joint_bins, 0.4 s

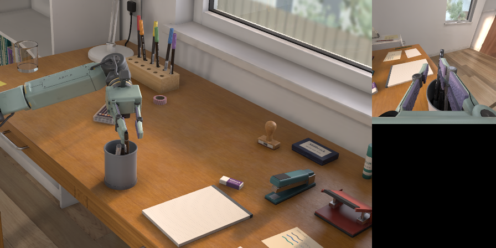R joints -95 66 70 88 -139 -89 -108, 642 230 148, 33 -91 -25, -94 -34 -1, 25. Torso joints 572. Camera 860 -1062 838, -6 89 -45, 99 9 5

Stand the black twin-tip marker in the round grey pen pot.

129 136 120 118 121 118 126 54 128
